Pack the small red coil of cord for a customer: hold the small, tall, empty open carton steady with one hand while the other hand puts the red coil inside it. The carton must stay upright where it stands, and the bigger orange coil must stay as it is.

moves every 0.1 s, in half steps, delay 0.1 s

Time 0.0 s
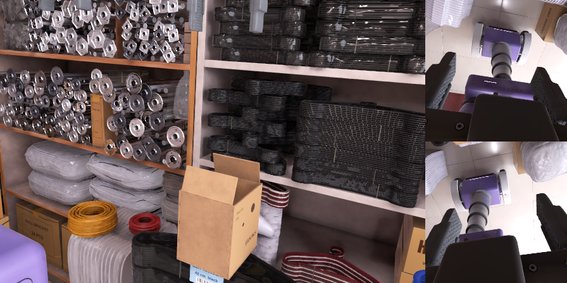C515 R503491386500600500587500451094e477435316 L428484419499600500587500451094e369432373

hold
R500502500 L500502500
R500510500e500510500 L500510500e500510500
R500520500e500522500 L500520500e500522500
R500530500e500532500 L500530500e500532500
R500538500e500538500 L500538500e500538500
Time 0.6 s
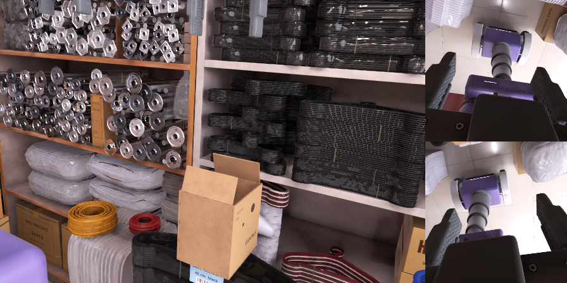C515 R503493386500600500587500451094e477437316 L428486419499600500587500451094e369435373

R500546500e500542500 L500546500e500542500
R500552500e500542500 L500554500e498542501
R500548500e500540500 L500548500e500540500
R500540500e500540500 L500540500e500540500
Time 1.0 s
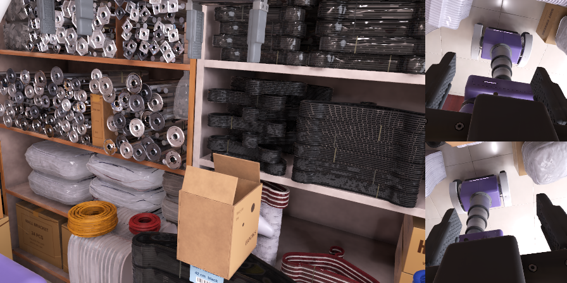C515 R503502386500600500587500451094e477446316 L428495419499600500587500451094e369443374

R500538500e500540500 L500538500e500540500
R500540500e500540500 L500540500e500540500
R500540500e500540500 L500540500e500540500
R500540500e500540500 L500540500e500540500
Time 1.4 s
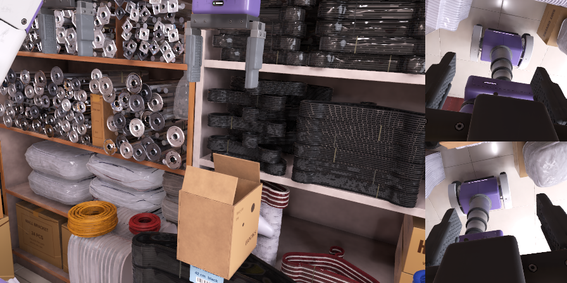C515 R503512386500600500587500451094e477455316 L428505419500600500587500451094e369452373

R500540500e500540500 L500538500e500540500
R500540500e500540500 L500540500e500540500
R500538500e500540500 L500540500e500540500
R500540500e500540500 L500540500e500540500
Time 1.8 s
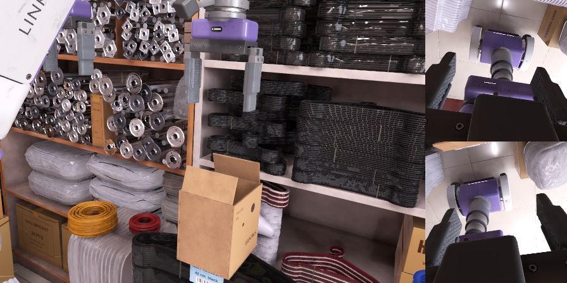C515 R504521386500600500587500451094e477464316 L428514419500600500587500451094e369461374

R500538500e500540500 L500538500e500540500
R500540500e500540500 L500538500e500540500
R500540500e500540500 L500540500e500540500
R500540500e500540500 L500540500e500540500
